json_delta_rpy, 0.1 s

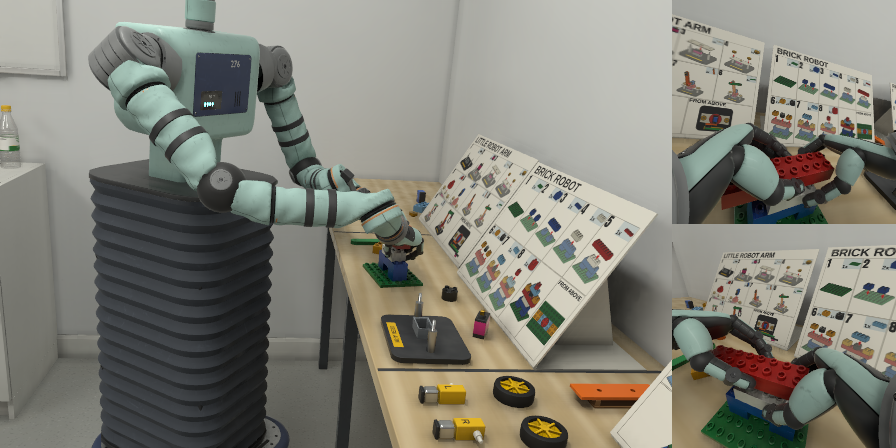R 502 80 60, -44 47 -77, 74 68 0, 26, tips 13 18 105, 18 56 106, 3 57 106. L 482 102 90, 58 -63 -52, -74 -67 -1, 26, tips 12 -20 104, 17 -58 105, 3 -58 105. Base. Camera 940 -1051 464, -45 85 -28, 88 48 7

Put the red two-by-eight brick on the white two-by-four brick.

{"right": {"grip": 0.14, "thumb": {"thumb_x": -1.0, "thumb_y": -15.8, "thumb_z": 5.9}, "index": {"index_x": 1.0, "index_y": 10.9, "index_z": 4.0}, "middle": {"middle_x": -0.6, "middle_y": 4.3, "middle_z": 2.3}}, "left": {"grip": 0.13, "thumb": {"thumb_x": 0.0, "thumb_y": 4.0, "thumb_z": 2.0}, "index": {"index_x": -0.1, "index_y": -3.0, "index_z": 1.0}, "middle": {"middle_x": 0.0, "middle_y": -2.0, "middle_z": 1.0}}}
